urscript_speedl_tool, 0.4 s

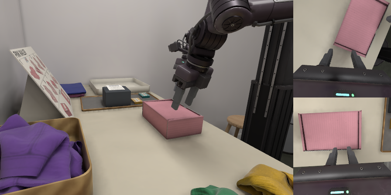R 137 167 726, -25 96 -11, -42 -1 91, 27. L 114 166 542, -19 94 27, 77 -3 64, 52. Base. Camera 290, 1 27 96, 100 -4 0

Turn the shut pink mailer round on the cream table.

speedl(in_tool([-0.055, 0.072, 0.006, 0.04, -0.22, -0.14]), a=5) # right
rq_move(224) # right
speedl(in_tool([0.048, -0.045, 0.027, 0.18, -0.16, -0.65]), a=5) # left
rq_move(167) # left
set_base([0.000, 0.000, 0.000])
